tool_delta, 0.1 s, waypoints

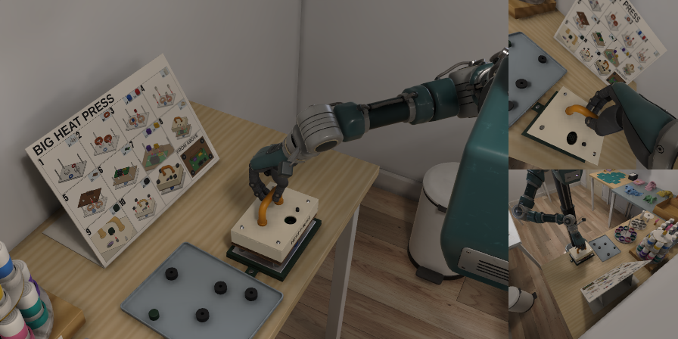R 25 886 918, 5 100 -1, -87 5 49, 10, tips 15 34 124, 25 59 125, 6 59 125, -10 42 56, -22 42 51. Base. Camera 1024, -1 66 75, 100 1 0

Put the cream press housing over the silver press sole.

R500500500500500500490t504528488i497485494m500486493r500500500l501499501 B500501500
